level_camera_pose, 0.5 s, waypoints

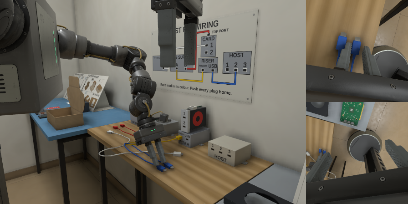R 45 -3 346, 0 100 0, -41 0 -91, 110. L 16 343 675, 32 87 -38, -77 0 -64, 24. Camera 375, 0 19 98, 100 2 0
R511499336500600500459500409110 L504586419532587462423500436024

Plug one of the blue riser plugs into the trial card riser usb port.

L505590418532587462424500436024
